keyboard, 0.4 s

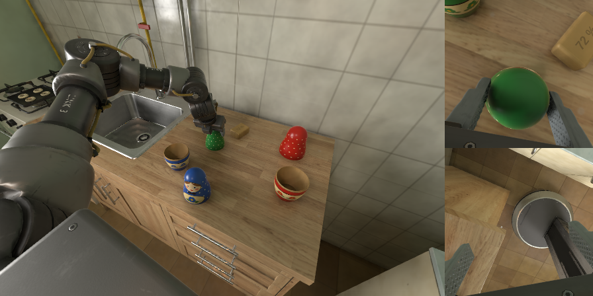R 363 261 55, 0 100 0, 14 0 -99, 110. L -32 490 629, 15 87 47, 95 0 -31, 64. Base. Head 31 43. Camera 562, 0 68 73, 100 0 0

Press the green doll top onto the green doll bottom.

L> a2 r57 w4 x9
